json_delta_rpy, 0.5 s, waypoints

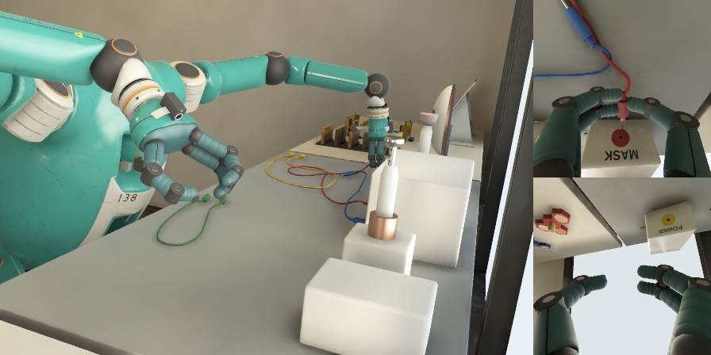R 509 -381 1003, 78 -25 -57, 30 95 1, 37, tips 0 -28 129, 12 27 130, -12 27 130. L 539 608 854, 15 7 -99, -1 100 7, 5, tips 0 14 129, 12 -7 131, -12 -10 132. Base. Camera 789 -924 1189, -35 90 -25, 92 38 8

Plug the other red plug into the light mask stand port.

{"right": {"position": {"x": 0.0, "y": 0.2, "z": 0.0}, "thumb": {"thumb_x": 0.0, "thumb_y": 0.2, "thumb_z": -0.3}, "index": {"index_x": 0.0, "index_y": -0.3, "index_z": -0.1}, "middle": {"middle_x": 0.0, "middle_y": -0.3, "middle_z": -0.1}}, "left": {"position": {"x": 11.8, "y": -0.9, "z": -0.2}, "rotation": {"roll": 0.0, "pitch": 1.2, "yaw": -1.9}, "grip": 0.00, "thumb": {"thumb_x": 0.0, "thumb_y": -23.4, "thumb_z": -18.7}, "index": {"index_x": 0.0, "index_y": 20.3, "index_z": -14.6}, "middle": {"middle_x": 0.0, "middle_y": 23.3, "middle_z": -15.8}}, "base": {"forward": -0.6, "left": -0.1, "turn_left": 0.0}}
